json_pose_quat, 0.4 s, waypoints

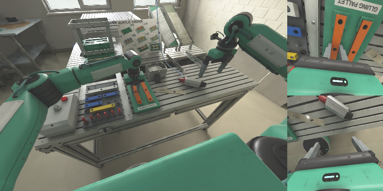R 449 -491 181, 0 -1 -100, 0 -100 1, 110. L 584 -112 37, 0 0 -100, 1 -100 0, 25. Camera 130 -26 485, 65 -20 -74, -30 -95 0
{"right": {"position": [0.449, -0.491, 0.181], "rotation": [0.003, 1.000, 0.000, 0.001], "gripper": 0.110}, "left": {"position": [0.584, -0.112, 0.037], "rotation": [0.001, 1.000, 0.004, 0.000], "gripper": 0.025}}

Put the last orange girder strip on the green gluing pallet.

{"left": {"position": [0.584, -0.112, 0.035], "gripper": 0.037}}
